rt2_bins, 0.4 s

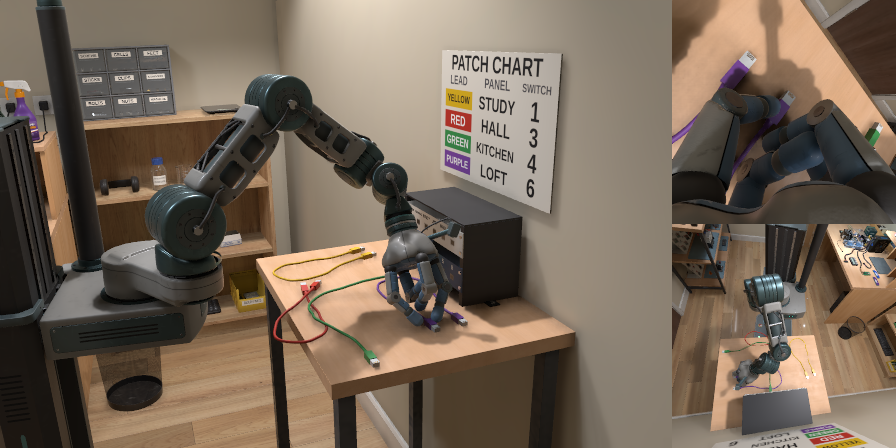R 576 -189 873, 9 -56 -82, -99 -17 0, 18, tips 0 -18 158, -15 0 130, 0 18 157, 23 0 97. Base. Camera 233 -1149 1372, 18 94 -30, 98 -20 -4

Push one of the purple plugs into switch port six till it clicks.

0 107 125 128 128 127 128 231 128 129 127 128 128 128 128 128 128 128 128 128 128 128 128
